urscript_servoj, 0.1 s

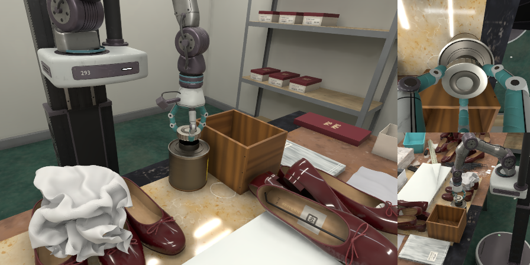R joints -28 51 114 15 -123, 361 161 165, 0 0 -100, -88 48 0, 58, tips 0 -34 122, 32 18 123, -31 18 123. Torso joints 751. Camera 830 -208 455, -68 58 -44, 63 77 5
servoj([-0.4863, 0.8902, 1.9855, 0.2696, -2.1538])
rq_move(132)
set_thumb([0.000, -0.034, 0.122])
set_index([0.032, 0.018, 0.123])
set_middle([-0.031, 0.018, 0.123])
set_torso([0.751])

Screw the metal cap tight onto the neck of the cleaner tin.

servoj([-0.4943, 0.8902, 1.9945, 0.2660, -2.1465])
rq_move(163)
set_thumb([0.000, -0.003, 0.108])
set_index([-0.008, -0.004, 0.099])
set_middle([0.008, -0.003, 0.100])
